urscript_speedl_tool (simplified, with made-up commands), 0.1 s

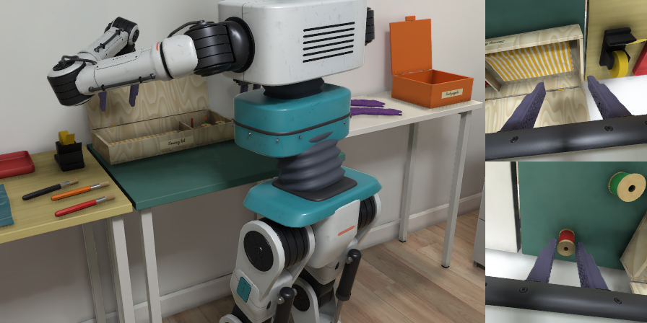R 7 530 1884, -13 97 22, -86 0 -52, 36. L -382 399 1516, -26 87 43, -86 0 -51, 78. Base. Camera 580, -1 36 93, 100 2 0

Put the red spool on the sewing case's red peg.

right: speedl(in_tool([0.000, 0.000, 0.000, 0.00, 0.00, 0.00]), a=5)
right: rq_move(206)
left: speedl(in_tool([0.000, 0.000, 0.000, 0.00, 0.00, 0.00]), a=5)
left: rq_move(99)
set_base([0.000, 0.000, 0.00])
